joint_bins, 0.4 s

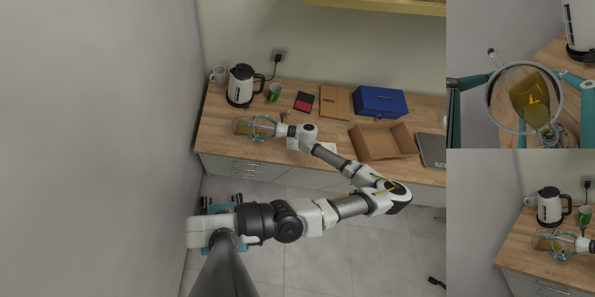R joints -55 93 30 117 -6 33 -135, 504 -183 112, 37 88 -31, 29 -43 -86, 99, tips 0 -50 199, 47 33 199, -50 34 199. Torso joints 334. Camera 75 -16 923, 36 -2 -93, -8 -100 -1

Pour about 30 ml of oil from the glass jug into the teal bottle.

128 128 128 128 128 128 128 122 128 128 128 128 128 128 128 129 128 128
